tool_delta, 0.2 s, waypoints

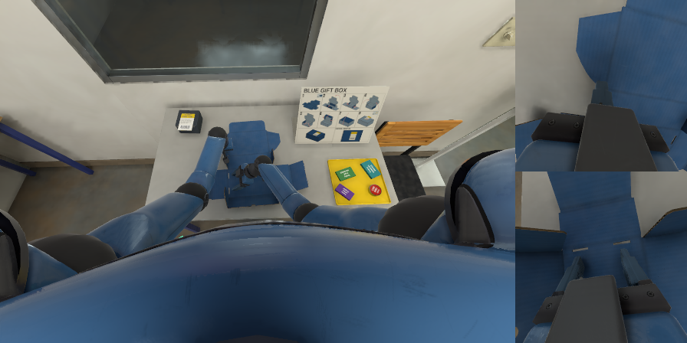R -116 897 347, -62 78 -6, -10 0 100, 70. L -172 871 514, -3 97 25, 99 0 10, 0. Base. Head -6 66. Camera 918, 0 91 41, 100 0 0

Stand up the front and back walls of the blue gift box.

R495497508499499501501 L493501494500498500500 B500500500 E504500
